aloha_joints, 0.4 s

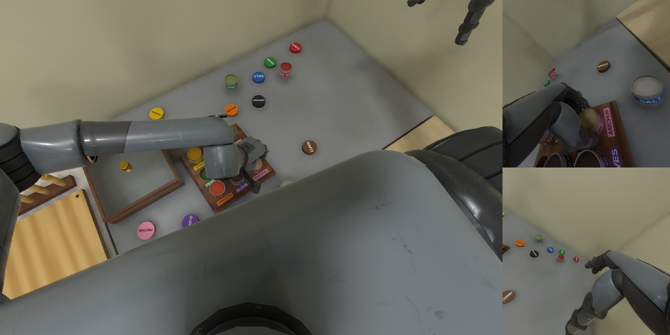R joints -21 53 61 133 79 -102 6, 338 -503 403, 0 0 -100, 100 0 0, 96, tips 17 -13 122, 29 106 123, 6 107 125, -13 40 67. L joints 67 27 -93 106 -148 47 -123, 331 -130 53, 0 0 -100, -54 84 0, 39, tips 17 -18 123, 26 -74 125, 6 -72 124, -14 -43 56. Torso joints 801. Base. Head -23 69. Camera 102 -22 670, 33 -14 -93, -39 -92 0
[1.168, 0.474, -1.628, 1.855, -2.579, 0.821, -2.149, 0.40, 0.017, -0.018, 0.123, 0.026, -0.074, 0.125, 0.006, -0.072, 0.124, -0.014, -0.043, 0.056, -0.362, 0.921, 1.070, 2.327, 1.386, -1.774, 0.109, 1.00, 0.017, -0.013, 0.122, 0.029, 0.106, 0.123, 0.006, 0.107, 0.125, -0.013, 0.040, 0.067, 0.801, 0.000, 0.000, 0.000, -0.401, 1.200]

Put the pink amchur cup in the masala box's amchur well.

[1.185, 0.486, -1.619, 1.881, -2.560, 0.837, -2.147, 0.45, 0.017, -0.015, 0.124, 0.026, -0.077, 0.125, 0.006, -0.075, 0.125, -0.013, -0.043, 0.056, -0.363, 0.921, 1.071, 2.328, 1.387, -1.775, 0.109, 1.00, 0.017, -0.013, 0.122, 0.029, 0.106, 0.124, 0.006, 0.107, 0.125, -0.013, 0.040, 0.067, 0.801, 0.000, 0.000, 0.000, -0.401, 1.200]
